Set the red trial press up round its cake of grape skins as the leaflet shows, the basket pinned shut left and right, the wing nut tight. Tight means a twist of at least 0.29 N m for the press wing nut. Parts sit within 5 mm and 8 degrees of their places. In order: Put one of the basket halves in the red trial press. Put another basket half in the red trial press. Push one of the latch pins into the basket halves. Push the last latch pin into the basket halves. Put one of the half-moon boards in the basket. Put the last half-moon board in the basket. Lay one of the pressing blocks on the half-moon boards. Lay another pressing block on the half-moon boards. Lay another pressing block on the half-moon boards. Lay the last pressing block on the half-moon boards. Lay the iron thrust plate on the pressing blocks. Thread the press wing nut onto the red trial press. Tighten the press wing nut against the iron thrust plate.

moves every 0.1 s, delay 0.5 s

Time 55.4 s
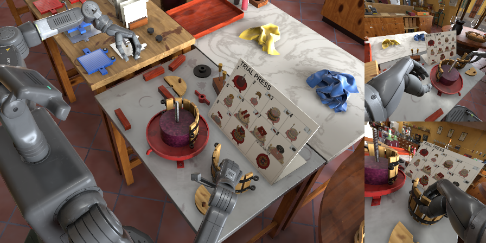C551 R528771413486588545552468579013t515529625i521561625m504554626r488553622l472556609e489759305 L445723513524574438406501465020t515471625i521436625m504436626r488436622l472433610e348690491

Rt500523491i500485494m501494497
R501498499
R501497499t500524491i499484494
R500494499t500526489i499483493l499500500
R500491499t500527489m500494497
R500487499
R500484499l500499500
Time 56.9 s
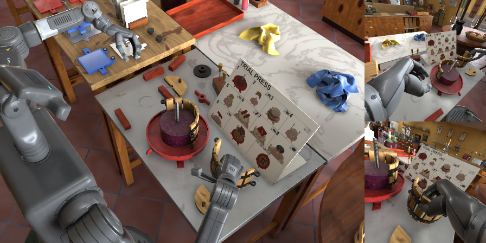C551 R529763413486588545553468579008t517534624i522560626m504554625r487552622l473557609e492758306 L445723513524574438406501465020t515471625i521436625m504436626r488436622l472433610e348690491

Rl500499500
hold
hold
R496485497
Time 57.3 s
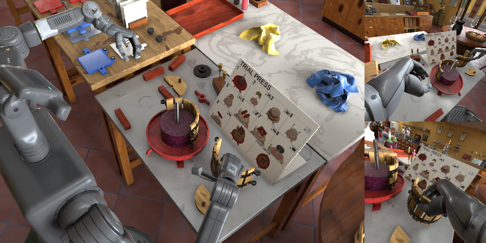C551 R529762413486588545553469579008t517534624i522560626m504554625r487552622l473556609e492757307 L445723513524575438406501465020t515471625i521436625m504436626r488436622l472433610e348690491

R491472496
R484459496
R478455497500501500500
R471453499
R466452502500502499500
R462455506
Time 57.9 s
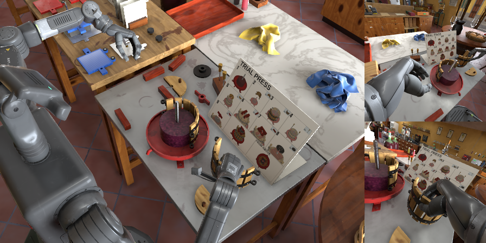C551 R528761413486588545552468579008t517534624i522560626m504554625r488551621l473556609e492757306 L445723514524575438406500465020t515471625i521436625m504436626r488436622l472433610e348690491

R459458509500501500500
R457463513500501500500t497527489
R454466516500502500500
R453472520
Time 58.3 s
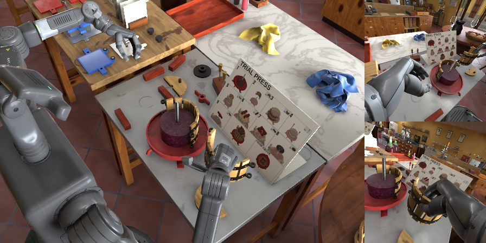C551 R520745412487588545553468578008t517534624i522559626m504554625r488551621l473556609e497755309 L445723513524575438406501465020t515471625i521436625m504436626r488436622l472433610e348690491

R453477523500502499500
R452484528
R453489531500502499500e493487558
R456497534e499480546
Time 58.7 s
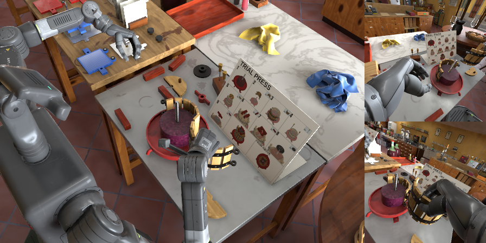C551 R505729416488589545555468577008t517534624i522559626m504554625r488551621l473556609e502752321 L445723513524575438406500465020t515471625i521436625m504436626r488436622l472433610e348690491

R458504537500502500500e507472537
R464515538500502500500e509471528
R470524538e503481523
R481535531501501500500e495500510
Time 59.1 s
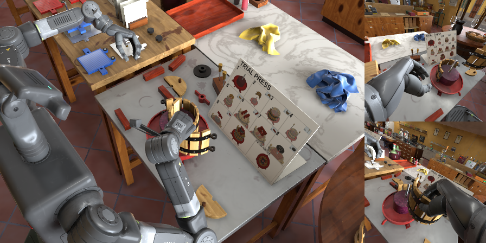C551 R486720425490589545557468576008t517534624i522559626m504554625r488551621l473556609e504748344 L445723514524575438406500465020t515471625i521436625m504436626r488436622l472433610e348690491

R489543523501501500500t496527489l499498500e490515498
R496547511e490521486
R500545502e492521480
R501539498l501497499e494518480 L500498498
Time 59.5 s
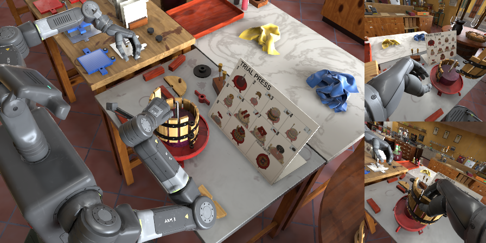C551 R470722440491589544559468575008t517534624i522559626m504554625r488551621l473556609e505739360 L445723514524575438406501465020t515471625i521436625m504436626r488436622l472433610e348690491

R501530497e495513485
R500517498e497507492
hold
hold
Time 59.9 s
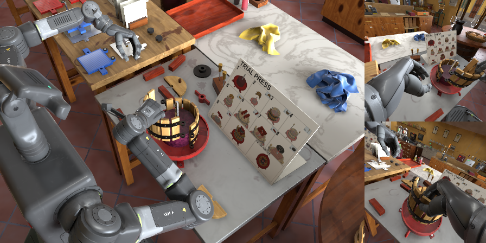C551 R464738451492589545560468574008t516534624i522559626m504554625r488551621l472556609e502742361 L445723514524574438406501465020t515471625i521436625m504436626r488436622l472433610e348690491

hold
hold
hold
hold
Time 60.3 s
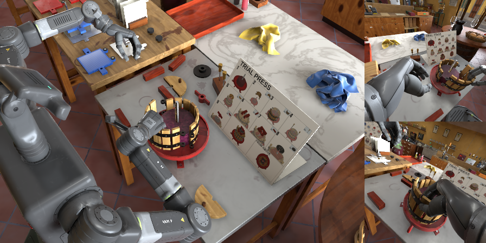C551 R464751450492589545560468574008t516534624i522559626m504553625r488551621l473555609e501748354 L445723514524575438406500465020t515471625i521436625m504436626r488436622l472433610e348690491

R503501501499500499500
R506504504498501499500
R507506505
R506506503
R504507500
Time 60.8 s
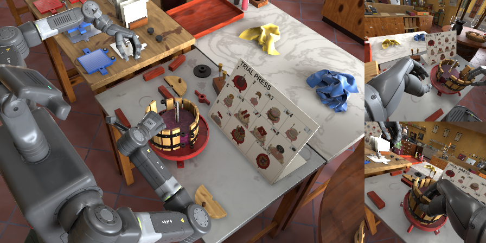C551 R464752450492589545560468574008t516534624i522559626m504553625r488551621l473555609e501748354 L445723514524574438406501465020t515471625i521436625m504436626r488436622l472433610e348690491

R502507499
R500507499
R499506499t495527488i498483493m501494497
R500505498
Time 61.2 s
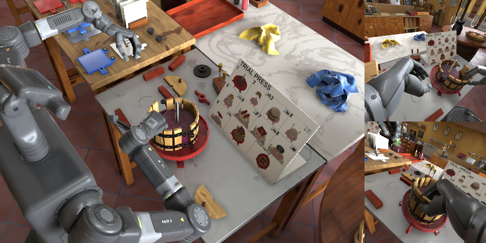C551 R466754452493590543560469574008t516534624i522559626m504553625r488551621l473555609e501747354 L445723514524574438406501465020t515471625i521436625m504436626r488436622l472433610e348690491

R500503498
hold
hold
hold
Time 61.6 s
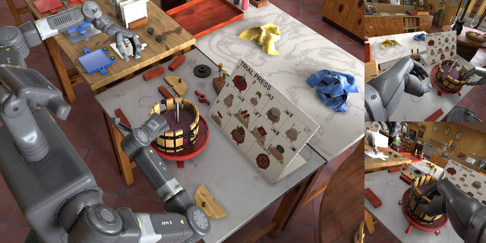C551 R467758453493590543560470574008t516534624i522559626m504553625r488551621l473555609e500749353 L445723514524575438406501465020t515471625i521436625m504436626r488436622l472433610e348690491

hold
hold
R502498500501499500500
R504498502
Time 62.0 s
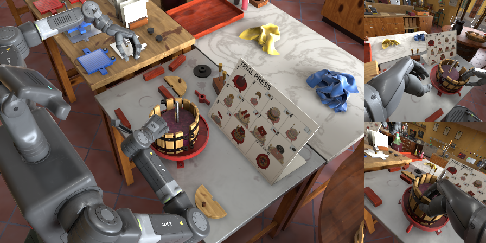C551 R467759453493590543560469574008t516534624i520559625m504554625r488551621l473555609e500750352 L445723514524574438406501465020t515471625i521436625m504436626r488436622l472433610e348690491

R508499505501499500500
R512498508
R514498508e505493502
R512498507e505493502
R507498503e503496502
Re501499501
hold
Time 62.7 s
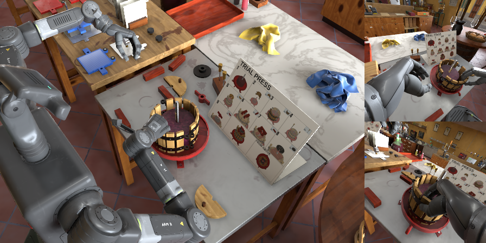C551 R468759454492590544559469574008t516534624i520559625m504554625r488550621l473555609e500749351 L445723514524575438406501465020t515471625i521436625m504436626r488436622l472433610e348690491

hold
hold
hold
hold
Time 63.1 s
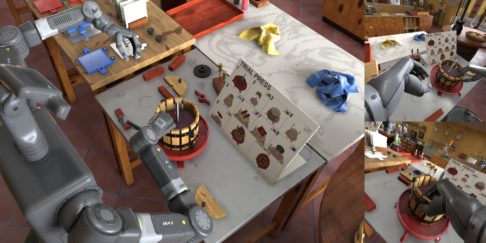C551 R473759457492590544559469574008t516534624i520559625m504554625r488550621l473555609e502747352 L445723514524574438406501465020t515471625i521436625m504436626r488436622l472433610e348690491

hold
R499498498t496526489r500498499
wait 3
R500499499t497514495i500491497m500497498r500499500l500499500
Rt501500500i500499500m500499500r501500500l500500501
Rt500499500i500501500m500501500r500501500l500501500
Rt500499500i500502500m500502500r500502500l500502500
Rt499499500i500502500m500502500r500503500l500503499
R499497498t499498500i500502500m500503500r500503500l500503500
R500486498t499496500i500504500m500508500r500510500l500507500
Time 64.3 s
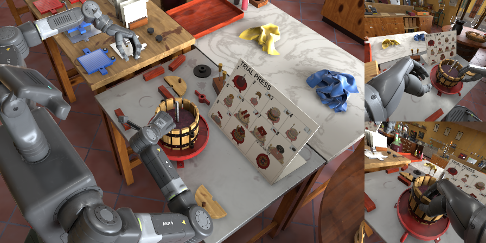C551 R473759457492590544559469574009t516533624i520560626m504554625r488551621l473555609e502747352 L445723514524575438406501465020t515471625i521436625m504436626r488436622l472433610e348690491

R501472498t499498500r500511500l500508500
R505459495500500502500
R510455489500500504500t500501500i501499500e515480505
R522459478500499508500t500501500e521480488
R532467468500499510500e525483470
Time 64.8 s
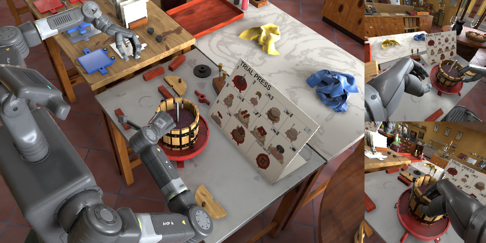C551 R473759457492590544559469574014t516531625i520563626m504557625r488554621l473558609e502747352 L445723514524574438406501465020t515471625i521436625m504436626r488436622l472433610e348690491

R539474462500499512500
R541477459500499512500
R541481459500499512500
R541482459500499511500
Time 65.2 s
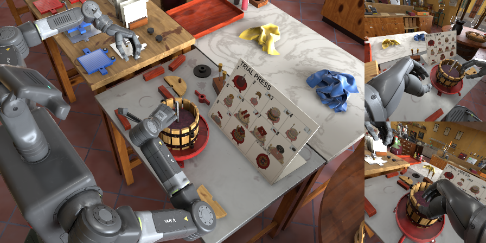C551 R474746455490589544560470574021t515528625i521566626m504564625r488564621l473566609e505742354 L445723514524574438406501465020t515471625i521436625m504436626r488436622l472433610e348690491

R541483459500499511500
R541484459500499511500l500501500
R541485459500499512500
R539486461500498512500
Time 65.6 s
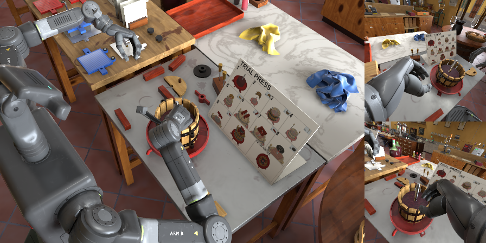C551 R487735442477587544563479575020t515529625i521564626m504564625r488565621l473566609e514737339 L446723513524575438406501465020t515471625i521436625m504436626r488436622l472433610e348690491

R535487465500499512500
R529489471500499510500
R518493481500499507500
hold
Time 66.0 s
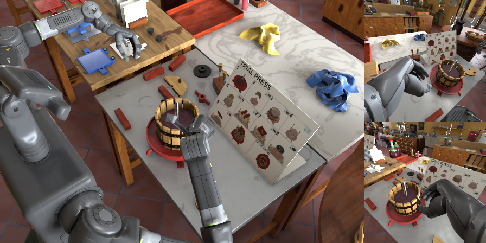C551 R503728426463582543564489576020t515529625i521564626m504564625r488565621l473566609e518731318 L445723514524574438406501465020t515471625i521436625m504436626r488436622l472433610e348690491

hold
hold
hold
hold
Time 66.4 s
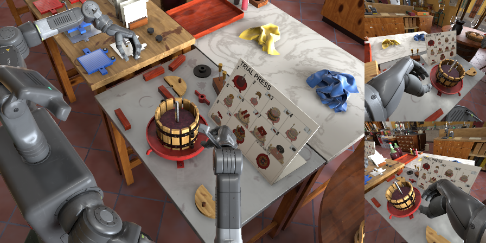C551 R516723413451576543564498577020t515529625i521564626m504564625r488565621l473567609e518726304 L445723513524575438406501465020t515471625i521436625m504436626r488436622l472433610e348690491

B502502500
B510510498
B520520496
B530530494
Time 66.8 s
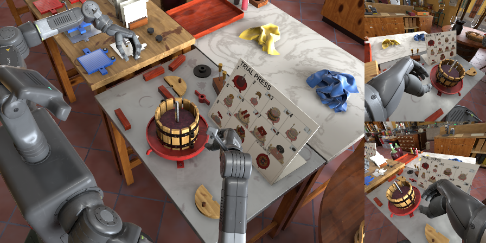C551 R518723411448574543564500577020t515529625i521564626m504564625r488565621l473567609e517725302 L445723514524575438406501465020t515471625i521436625m504436626r488436622l472433610e348690491

B538537493
B543542492
B544543492
B542541492
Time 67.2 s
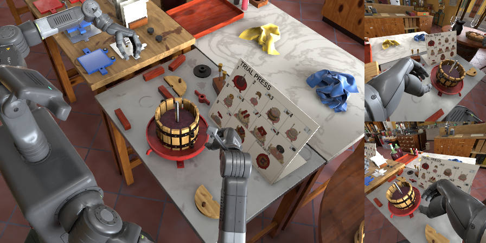C551 R518722412449574543564500577020t515529625i521564626m504564625r488565621l473567609e518725304 L446722515523575438406501466020t515471625i521436625m504436626r488436622l472433610e348690493

L499497496500500500500 B538537493
B531530494
B520520496
B510509498
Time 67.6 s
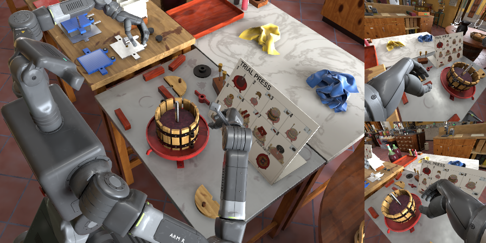C551 R522723435449574544566500576020t515529625i521564626m504564625r488565621l473567609e519725323 L453723539522574437405500467020t515471625i521436625m504436626r488436622l472433610e354690515

hold
hold
hold
hold
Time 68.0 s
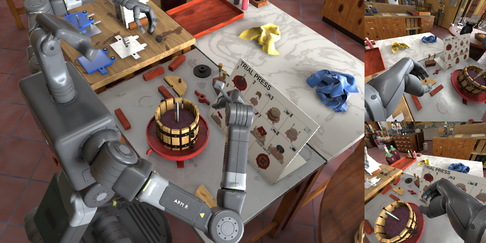C551 R527723453450574544567501574020t515529625i521564626m504564625r488565621l473567609e521725342 L459724559521574436405500469020t515471625i521436625m504436626r488436622l472433610e360690538

hold
hold
hold
hold
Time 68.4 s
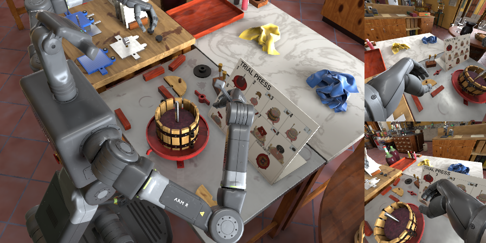C551 R527722452450574545567500574020t515529625i521564626m504564625r488565621l473567609e521725344 L459722558521575437405501470020t515471625i521436625m504436626r488436622l472433610e360690542

hold
Lt499503500i501495501m500499500
Lt499514502i501483503m500490502r500506497l501503499
Lt499528501i502469501m500477502r501520479l505518490
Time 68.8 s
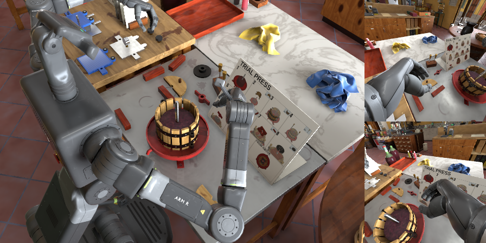C551 R527723454450574545567500574020t515529625i521564626m504564625r488565621l473567609e522725345 L459723560521574436405500469020t515471625i521436625m504436626r488436622l472433610e361690542

Lt501531499i502468498m501465500r502525459l507527473
Lt501527497m502474499r503515453l505523458
Li501489497m502481497r501503469l502509465
Lr500500490l500500482
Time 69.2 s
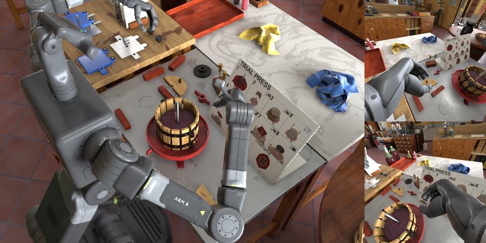C551 R527723454450574545567500574020t515529625i521564626m504564625r488565621l473567609e522725345 L459723559521574436405500470024t515473625i521433626m504435626r488436621l472433610e361690542

Lr500500498l500498493
L501499499t500495501i500504501m500501500r500499498l500499496
R498497491 L510500499500498500500t500489501i500510501m500508500
R496494480500499500500 L523502498499497500500t500485501i500514501m500512500
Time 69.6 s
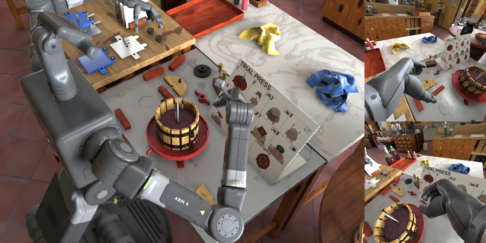C551 R527723454450574545567500574020t515529625i521564626m504564625r488565621l473567609e522725345 L459723560521574436405500469094t515508624i523398625m506400627r490461574l479463573e361690542

R494495465 L537506496498495499500t500488500i500511500m500512500
R492498456 L546511495498494499500t499488500i500510500m500512500
R490501448500499500500 L552514494499493499500t499487500i500511500m500512500
R489501446500498500500 L553516493499494499500t500486500i500511500m500512500
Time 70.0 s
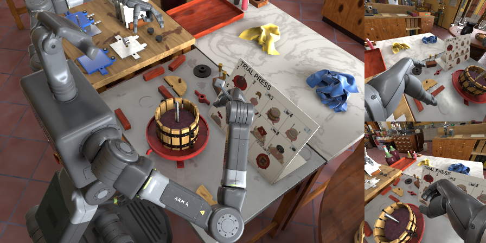C551 R527723454450574545567500574020t515529625i521564626m504564625r488565621l473567609e522725345 L459723560521574436405500469096t515508624i524398625m506395625r490460567l479461560e361690542

R490501454 L546514494500495499500t500489500i500511500m500512500e534502504
R492500466500498501500e473439458 L534511496500496499500t500491500i500511500m500512500e526501502
R492500476500498501500e476418471 L526509498500496499500t500498500i500506500m500505500e521500501
R494500479e476410481 L524508498499497499500t500498500i500504500m500505500
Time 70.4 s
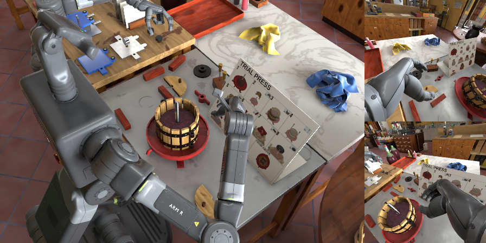C551 R524721440450574545567500574020t515529625i521564626m504564625r488565621l473567609e517721333 L474726559525572436407500463064t515492624i524414626m506411625r490460567l478461559e369691544

R496501476 L528510498499496499500t501497499i500503499r500500499
R496501470500500500500 L539514497499495499500t500500499i500501500m500501500
R495500470 L550518494500494499500t500499500m500501500
R497500480 L555520492499494499500i500499500
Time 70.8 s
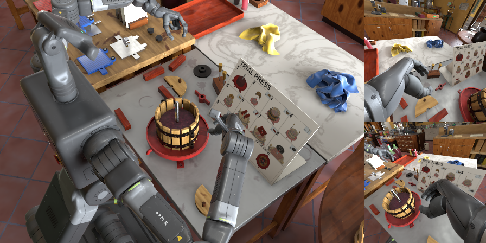C551 R521722424449574544565500576020t515529625i521564626m504564625r488565621l473567609e506703312 L491731557530572437409501458035t515478625i524428626m506427625r490460567l478461559e383692546

L555521492499494499500
R500500499 L551523493499494499500
L545524493500494498500
L535524492500495498500
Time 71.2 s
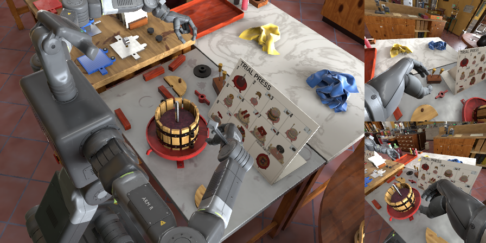C551 R519723414449574543565500576020t515529625i521564626m504564625r488565621l473567609e495675306 L504736556534570438412501453031t515476624i524431625m506429625r490460566l478461559e392694546

L522521493500496499500
L510512495
L502504499
hold
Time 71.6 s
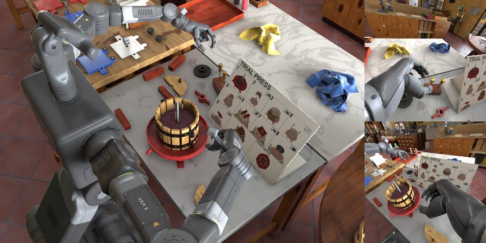C551 R518723411449574543564500577020t515529625i521564626m504564625r488565621l473567609e491672304 L525745553539569439416501446031t515476624i524430625m506430625r490460566l478461559e412700542

hold
hold
hold
L499498500
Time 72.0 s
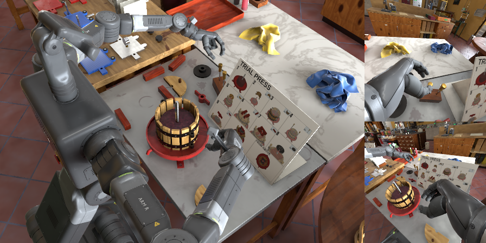C551 R518723411448574543564500577020t515529625i521564626m504564625r488565621l473567609e491672304 L534752550543568441418502443031t515476624i524430625m506430625r490460566l478461559e422705537

R498499501 L498498501
R498499502 L498498502
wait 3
L501508496
L504517492
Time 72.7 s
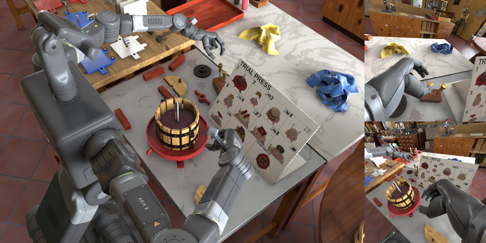C551 R518723411448574543564500577020t515529625i521564626m504564625r488565621l473567609e491672304 L534752550543568441418502443031t515476624i524430625m506430625r490460566l478461559e422705537

L506523490499500500500
L506521492
L504517493
L502514494t500497500i500502500m500503500
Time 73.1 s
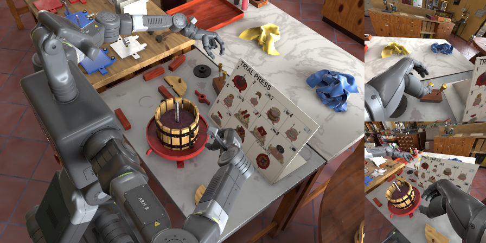C551 R518723411448574543564500577020t515529625i521564626m504564625r488565621l473567609e491672304 L534752551543568441418502443031t515476624i524430625m506430625r490460566l478461559e422706537

L501508497t500495500i500505500m500505500
R498499500 L501504498m500505500
Lt500496500i500505500m500505500
L499499500t500496500i500505500m500505500
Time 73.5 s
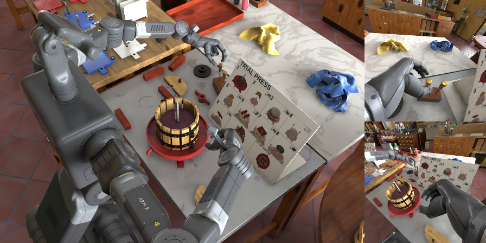C551 R518723411448574543564500577020t515529625i521564626m504564625r488565621l473567609e491672304 L536760547543568440418501443031t515476624i524430625m506430625r490460566l478461559e424710535

Lt500496500i500505500m500505500
Lt500496500i500505500m500505500
Lt500501500i500503500m500505500
Lt500497499i500501499m500501499
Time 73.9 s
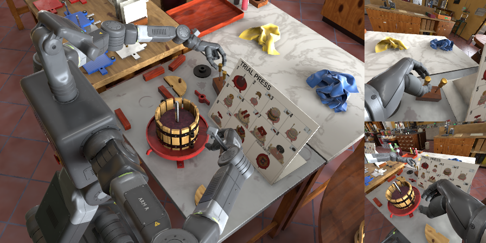C551 R518723411448574543564500577020t515529625i521564626m504564625r488565621l473567609e491672304 L537764546543568440418501443021t515471624i524435625m506435625r490460566l478461559e426713533

Lt500491497i499503498m500502498r500500498l501500499
Lt501485495i499504498m500504497r500500497l501500497
L499498500i499505499
L499496500t501488497r500500497l501500497
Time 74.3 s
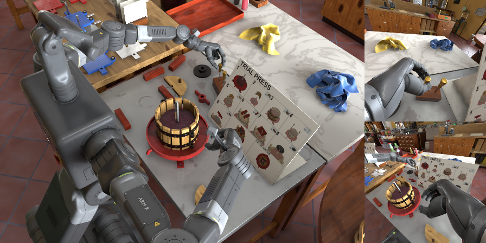C551 R518723411448574543564500577020t515529625i521564626m504564625r488565621l473567609e491672304 L537764546543568440418501443014t515469625i524440626m506440626r490460566l478461559e426713533

L499494500t501489497i499506498m499506498r500500497
L499492500l500500498
L498488500r500500497l500500498
L498485501
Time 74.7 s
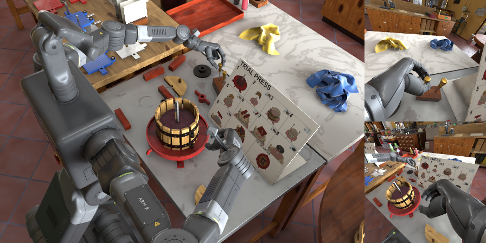C551 R518723411448574543564500577020t515529625i521564626m504564625r488565621l473567609e491672304 L537764546543568440418501443012t515467624i524440625m507440625r490460564l479461557e426713533

L498481501r500499497l500499498
L498478500
L498475500
L498477500r499499499l500499499e497483505
